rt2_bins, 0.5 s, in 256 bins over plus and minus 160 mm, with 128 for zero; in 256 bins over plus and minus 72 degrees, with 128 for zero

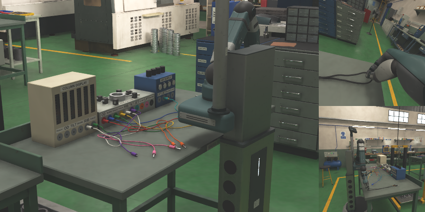R 145 -536 38, 30 -17 -94, -28 -96 8, 0, tips 15 42 124, 17 52 126, 7 45 63. Base. Camera -1111 1775 767, 62 -73 -28, -76 -65 0

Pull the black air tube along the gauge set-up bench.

0 126 128 114 127 129 129 255 128 128 128 128 128 128 128 128 128 128 128 128
